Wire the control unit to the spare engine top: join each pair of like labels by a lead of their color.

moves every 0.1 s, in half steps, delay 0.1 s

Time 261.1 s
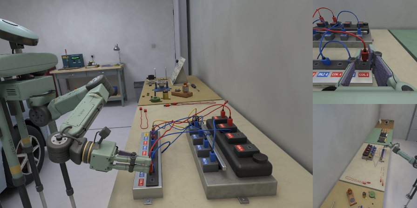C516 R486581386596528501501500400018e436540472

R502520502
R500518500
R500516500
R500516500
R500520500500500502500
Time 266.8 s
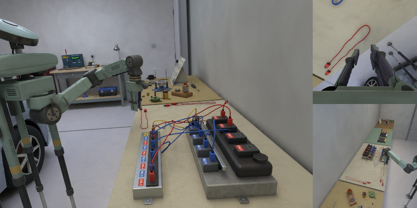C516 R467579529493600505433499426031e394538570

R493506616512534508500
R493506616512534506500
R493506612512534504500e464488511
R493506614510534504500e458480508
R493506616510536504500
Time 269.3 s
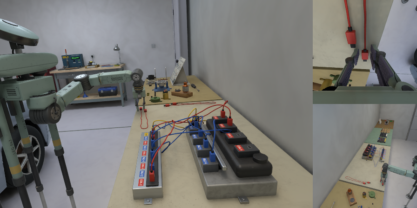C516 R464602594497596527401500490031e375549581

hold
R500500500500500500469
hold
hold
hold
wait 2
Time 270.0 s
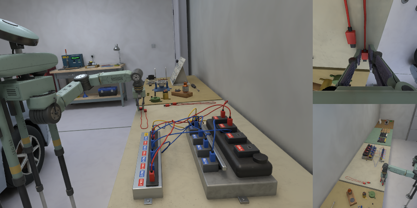C516 R464602594497596527401500490018e375549581

hold
hold
R502494500
R506480500
R512460491500496500500
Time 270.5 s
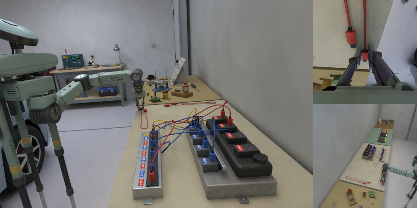C516 R465600594498596527401500490018e376548581

R521438473500492500500
R528430451498482500500
R533432431498472500500
R533444417496466500500
R532452409496466498500
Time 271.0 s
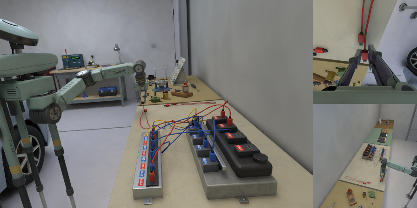C516 R471586583494597525403500475018e387540574

R530458407494466498500
R530462403492464498500
R530468401492464496500
R528470403492466496500
R526470403490466494500
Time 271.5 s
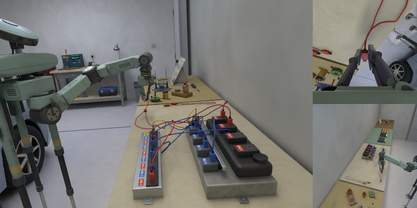C516 R479575555489598516418501443018e400535566

R528468401490466492500
R526470403490468490500
R526470403488468490500
R524470403489468488500
R524470401487468485500
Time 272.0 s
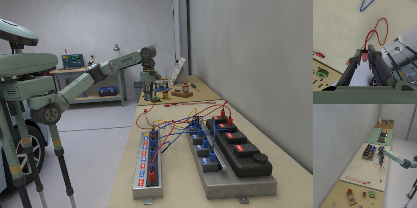C516 R486567530495600505438501422018e408531557

R524470399487470481500
R522472403489472482500
R520472401489474480500
R520472399489474478500e519506485
R518474401489476476500e525514487
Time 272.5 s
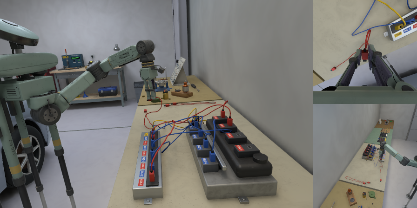C516 R492559503512599496460501408018e412528551

R518476401489476474500e529520485
R516474397489478472500e527510479
R514474399491480472500e531514473
R514472397491482470500e531508467
R512474396493482470500e536512459
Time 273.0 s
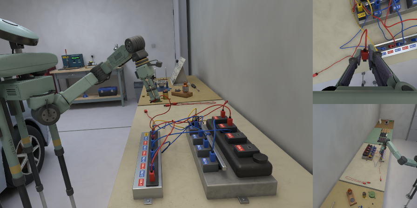C516 R496552477538592492479501402018e420532545

R508474398493484470500e532504455
R504472396493486468500e536510449
R502470396495488466500e534502443
R498470398497488466500e537506435
R490482400497490464500e529498437
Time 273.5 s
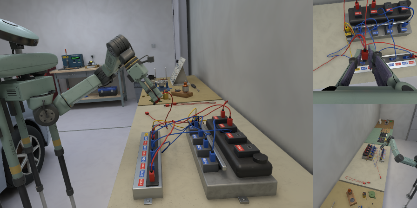C516 R497545450563578495492501400018e429533531

R482502399497492464500e522496443
R478536413497492464500
R475570435497494464500
R474598461499496466500
R475606481499496466500
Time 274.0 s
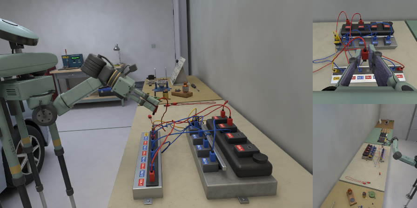C516 R491557430585553499499501400018e434535521

R476604491499496466500
R480594495499496470500
R484574497499498476500
R488548500499498486500e507508484
R494524502500500494500e498492490
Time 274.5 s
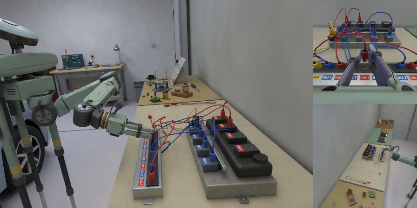C516 R487578429595531501501500400018e438541516

hold
R500502500
hold
hold
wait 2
R502500502
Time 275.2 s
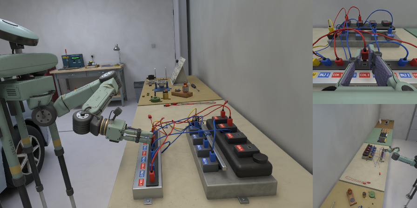C516 R486579429595530501501500400018e437540516

hold
hold
hold
R500510500498498496500
R500518500498498494500
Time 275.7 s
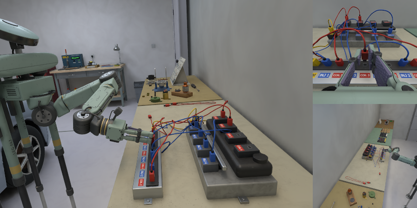C516 R486580429596529501502500400018e438541516

R498522498
R498522498500500498500
R500518500
R500516500
R500516500
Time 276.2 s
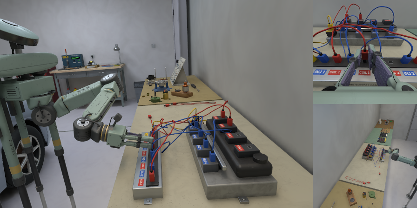C516 R486585429596527502502499400018e439544514

R500518502500500502500
R504526502500500504500
R508534504502500506500
R510538506502500508500
R512546506504498510500
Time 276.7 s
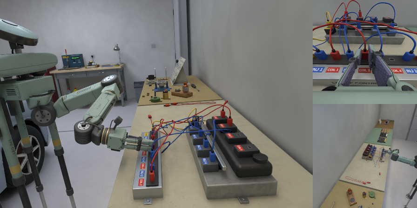C516 R486589429596528501501499400018e440546514

R512542506504498510500
R510536506
R508526504504498508500
R504514502502500504500
R502504500502500502500e498492500
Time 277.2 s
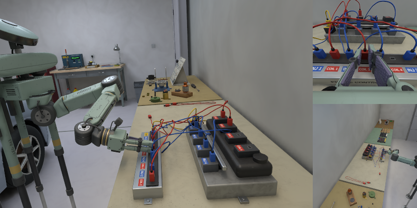C516 R486589429596527501501499400018e440547514

R500496500502500500500e498490500
Re498492498
hold
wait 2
R500500500500500500500
hold
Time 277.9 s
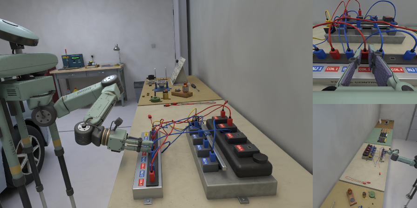C516 R486589429596528501502499400018e439545514

hold
hold
R500500500500500500513
R500498500
R500496500
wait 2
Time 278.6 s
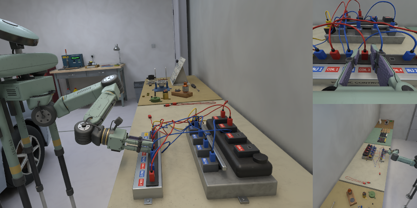C516 R486588429596528501502499400031e439545514

hold
R496500500
R486496501
R472490501500500502500
R452478500500500512500
R442466502501502522500
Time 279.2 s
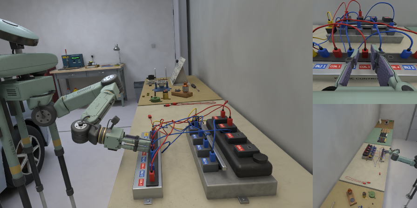C516 R480586429595531501501499400031e439544514

R447452512501506530500
R463450528501510534500
R482464555503514536500
R497480578502516538500
R506492590503518536500
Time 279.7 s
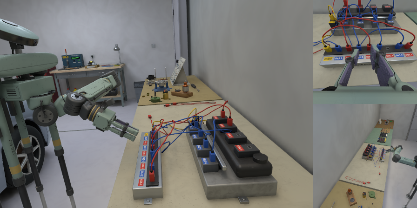C516 R472576439582557493492500400031e432542533

R508496590505520534500
R508498588507522532500
R508498588507522532500
R508502588507524530500
R509504584509524528500
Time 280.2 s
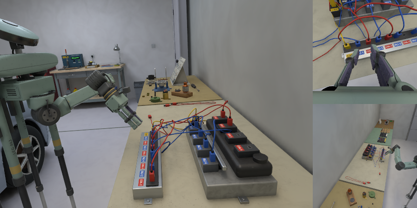C516 R474576465557580482470499405031e417551558

R511504585511524526500
R511504585511526526500
R508504586513528527500
R508504586515528527500
R509504584515528525500
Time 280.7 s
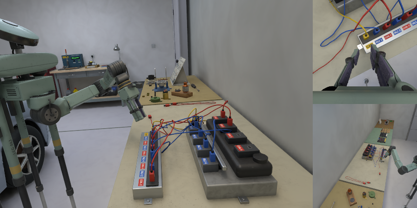C516 R476577487531593481448499415031e409556566

R509506582517528523500
R509506582517528521500e492482502
R509506582519528519500e484458501
R509506584519528519500e478440499
R509504584519528519500e484442493
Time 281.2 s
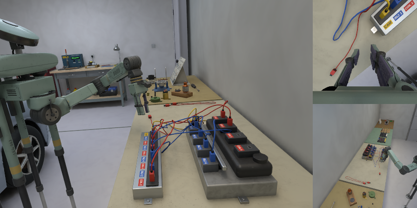C516 R478578507511599489430500429031e406549567

R509504582521530517500e488448490
R507506582521530515500e494462490
R507508582521530513500
R507510582523530513500
R507512580524530511500
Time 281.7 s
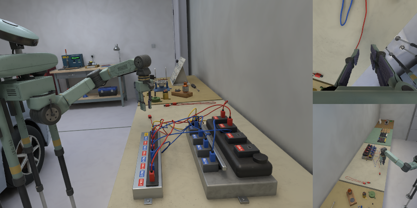C516 R480580529496600506413500450031e405541565

R505516578524530511500
R505522578524530509500
R505528570524530507500
R504536556522528505500
R502540538518524505500
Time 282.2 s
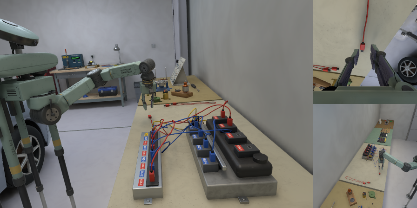C516 R481586547493596528403500475031e404541566

R501532518512516502500
R500522504508508500500
hold
hold
hold
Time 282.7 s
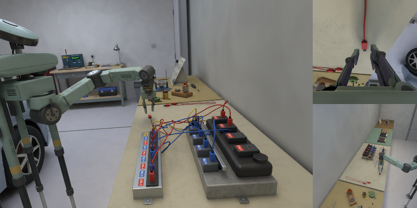C516 R482591549494594534402501482031e403542567

hold
R502520500498498500500
R504540498498496502500
R504546498
R502538498500498500500
R500526500
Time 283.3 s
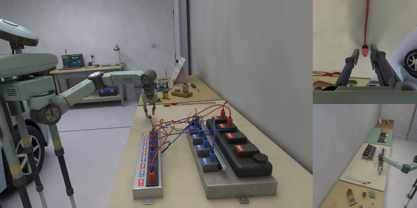C516 R482599549493594533402500480031e405546567

R498518500e498496500
hold
hold
hold
R500500502500500500469
hold
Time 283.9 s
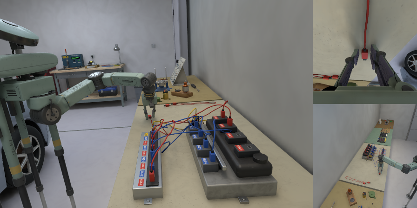C516 R482602549493594533402500480030e404546567

hold
hold
hold
hold
hold
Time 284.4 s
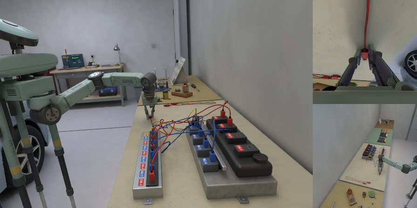C516 R482602549493594533402500480018e404546567

hold
R500498500
R500486500
R502466498
R504436492498494500500
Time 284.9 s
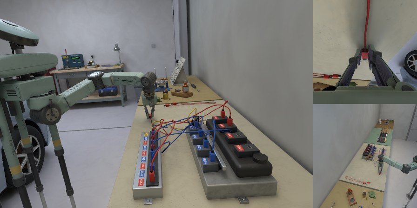C516 R482599549493594533402500480018e404544567

R509412482496488500500
R513402465492478498500
R522404447490470498500
R529414429488466496500
R533426419488466494500
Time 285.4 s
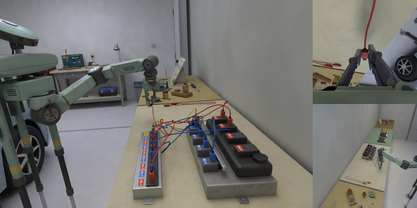C516 R487573537489597523409500458018e411535557

R534436413488468492500
R536444407486468491500
R538452403484468489500
R538458403484470489500
R536460399485470487500
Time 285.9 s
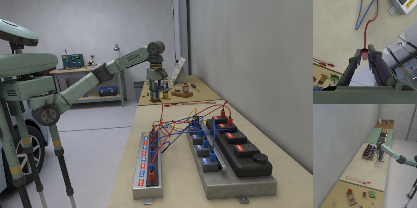C516 R497560512493599507425499434018e422530541

R532464397485470483500
R530468395485472481500
R530470397485472481500
R528474395485474479500
R525478391485474477500
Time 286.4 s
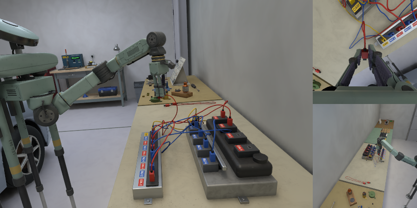C516 R504552487507600495443500418018e427527529

R523482391485476477500
R523484389485476475500e515508475
R521490387487478473500e523522475
R519492387487478473500e523524471
R519492385489478472500e524522463
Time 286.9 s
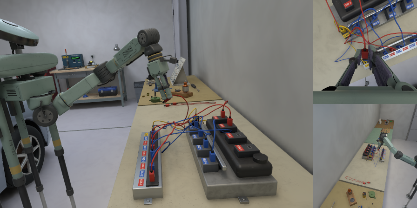C516 R510549458530595487462500408018e431529521

R521492387489480470500e524522455
R529494389489482470500e528528443
R540496396491482470500e523522435
R556496400491482468500e517512427
R570494411493482466500
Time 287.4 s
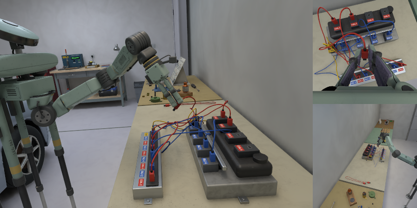C516 R519547430556582488478500402018e437534505

R585494433493484466500
R600494450493486464500
R609500472495486464500
R613504485497486464500
R614516493497488464500
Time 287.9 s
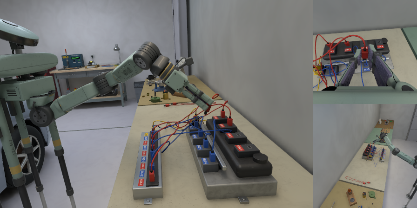C516 R547547417580559494493499400018e438538485

R608530496500488462500
R584552499499488464500
R556566498501490468500
R528556501501494478500
R512540504500498488500
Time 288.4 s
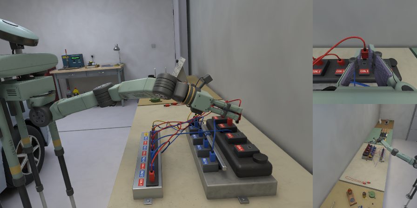C516 R563560416593537501501500400018e440550477

R502518504
hold
R500500500
hold
R500502500
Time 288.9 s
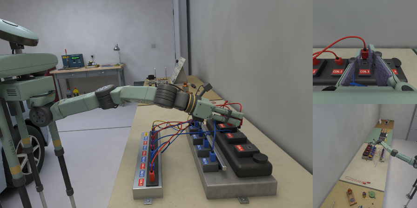C516 R563561416593536501501500400018e441551478

R498510500500500496500
R498520502498500494500
R500526502
R500522502
R500518498
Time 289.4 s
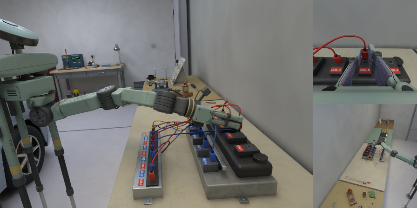C516 R562566417594534500501499400018e442553481

R500516500e500498500
R502518500
R502520502500498502500
R504532502500498504500
R508546504502498506500
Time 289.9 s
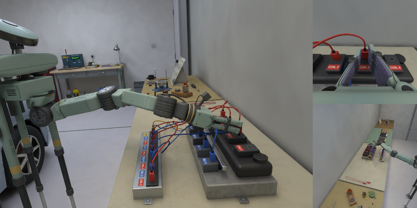C516 R562570416594534501501499400018e442554481

R512552504502500508500
R516562507502498510500
R516560507502498510500
R514556507
R510540504502500508500
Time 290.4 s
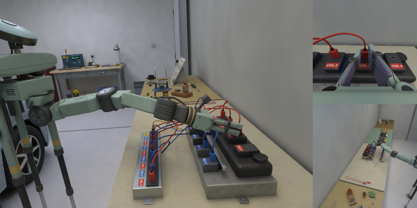C516 R562571416594534501501499400018e442555480

R506522502502500506500
R502508502502500504500
R500498502500500502500
R500496502
hold
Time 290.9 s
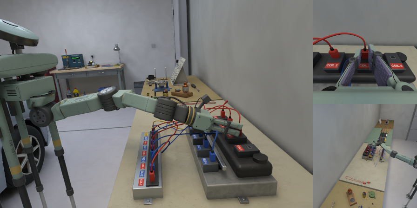C516 R562571416594534500501499400018e442554482

hold
R500496502500498498513
R500498500
hold
hold
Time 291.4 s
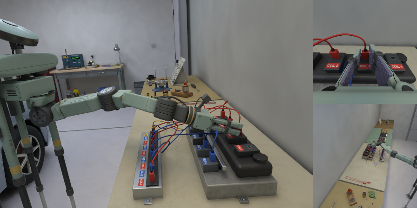C516 R562570417594533501502499400031e442554481

hold
hold
R492498500
R480494501
R462476500
